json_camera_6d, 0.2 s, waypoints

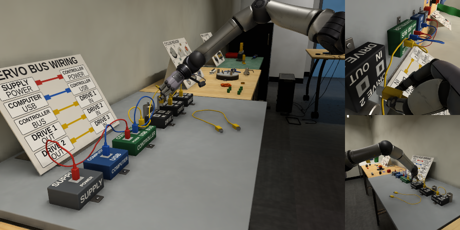R -40 -67 1132, -64 63 44, -32 30 -90, 2, tips 13 29 105, 13 50 106, 6 37 53, -8 36 47. Base. Camera 1209, 0 -95 -31
{"arm": {"position": [-0.040, -0.067, 1.132], "rotation": [0.695, 0.719, -0.010, -0.320, 0.297, -0.900], "gripper": 0.002, "thumb": [0.013, 0.029, 0.105], "index": [0.013, 0.050, 0.106], "middle": [0.006, 0.037, 0.053], "ring": [-0.008, 0.036, 0.047]}, "base": [0.000, 0.000, 0.000]}

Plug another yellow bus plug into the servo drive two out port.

{"arm": {"position": [-0.041, -0.067, 1.132], "rotation": [0.696, 0.718, -0.011, -0.320, 0.297, -0.900], "gripper": 0.000, "thumb": [0.013, 0.041, 0.101], "index": [0.015, 0.036, 0.101], "middle": [0.006, 0.037, 0.053], "ring": [-0.008, 0.035, 0.048]}, "base": [0.000, 0.000, 0.000]}
